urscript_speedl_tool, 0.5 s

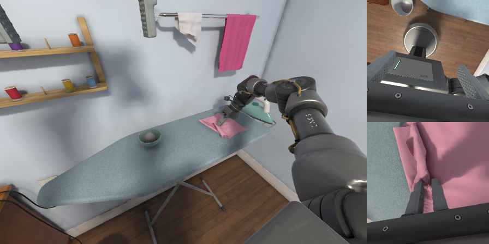R 216 487 661, -52 85 -2, 68 43 60, 15. L -93 1 163, 0 100 0, 88 0 48, 110. Camera 1391, 0 58 81, 100 0 0

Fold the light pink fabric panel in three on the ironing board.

speedl(in_tool([0.002, -0.002, -0.045, 0.00, 0.00, 0.00]), a=5) # right
rq_move(221) # right
speedl(in_tool([0.000, 0.000, 0.000, 0.00, 0.00, 0.00]), a=5) # left
rq_move(0) # left
